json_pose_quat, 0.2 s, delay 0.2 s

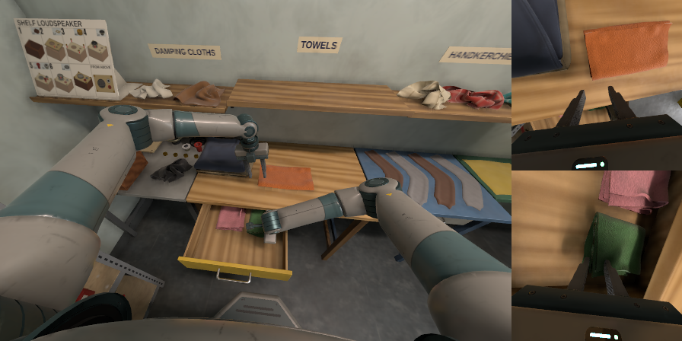R 482 -23 671, 28 0 -96, 96 0 28, 35. L 646 51 892, 0 -16 -99, -1 -99 16, 56. Base. Camera 135 8 1487, 67 7 -74, 10 -100 0
{"right": {"position": [0.482, -0.023, 0.671], "rotation": [0.102, 0.700, 0.700, 0.102], "gripper": 0.035}, "left": {"position": [0.646, 0.051, 0.892], "rotation": [0.082, 0.997, -0.003, 0.001], "gripper": 0.056}, "base": [0.000, 0.000, 0.000]}

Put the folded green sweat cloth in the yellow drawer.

{"right": {"position": [0.475, -0.023, 0.669], "rotation": [0.132, 0.695, 0.695, 0.131], "gripper": 0.029}, "left": {"position": [0.647, 0.051, 0.892]}}
